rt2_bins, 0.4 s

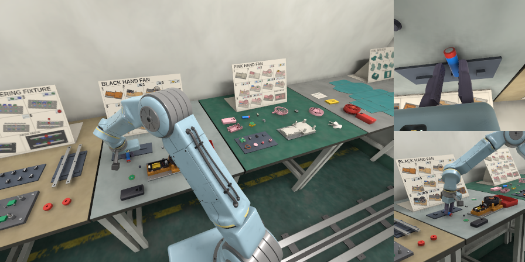R 559 329 26, 20 0 -98, -5 100 0, 24. Base. Camera 20 158 584, 71 -24 -66, -32 -95 0

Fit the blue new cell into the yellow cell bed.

0 128 128 128 128 128 128 222 128 128 128
